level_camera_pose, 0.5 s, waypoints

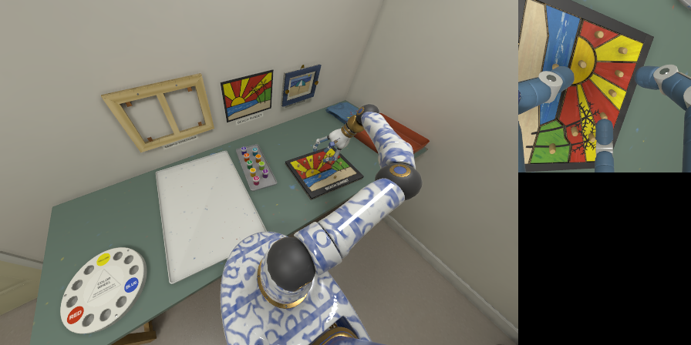R 307 615 621, -39 91 11, -21 -20 96, 61, tips 0 -39 146, 33 19 147, -33 19 146. Base. Head -29 51. Camera 801, 0 78 63, 100 0 0
R577654405461591511479480596061t500500500i500500500m500500500 B500500500 E500500

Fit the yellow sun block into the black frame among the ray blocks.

R588647396460591511479480596061t500499500
